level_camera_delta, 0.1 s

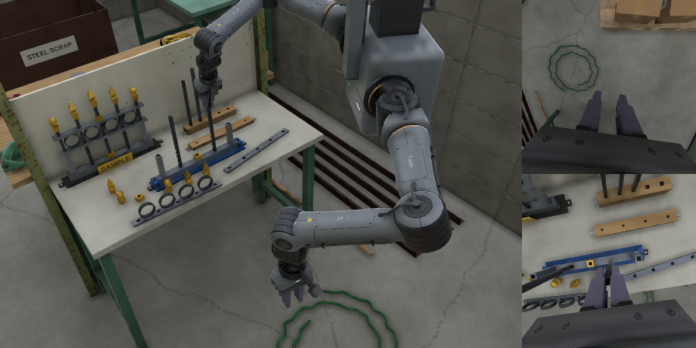R -252 992 1544, -15 97 21, 80 0 59, 12. L 29 1085 731, 0 100 0, -89 0 -45, 26. Base. Camera 1260, -3 66 75, 100 5 0

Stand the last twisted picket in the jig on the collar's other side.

R500500500500500500515 L500500500500500500500 B500500500
